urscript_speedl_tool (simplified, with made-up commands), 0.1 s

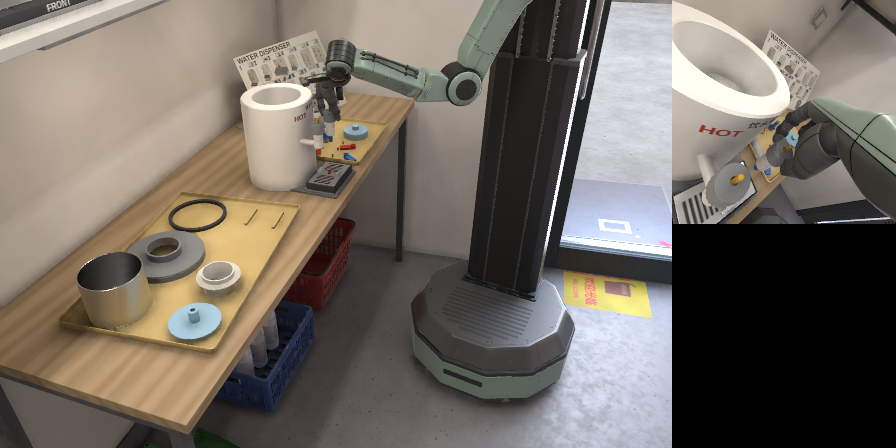R -42 672 1616, 4 99 15, -22 -14 97, 9, tips 3 37 149, 36 76 150, 8 54 84, -13 50 75. Base. Camera 1683, -2 55 83, 100 4 0

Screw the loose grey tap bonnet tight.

speedl(in_tool([0.000, 0.000, 0.000, 0.00, 0.00, 0.00]), a=5)
rq_move(233)
set_thumb([-0.041, -0.048, 0.001])
set_index([0.021, 0.043, 0.011])
set_middle([0.000, 0.000, 0.000])
set_ring([0.000, 0.000, 0.000])
set_base([0.000, 0.000, 0.00])
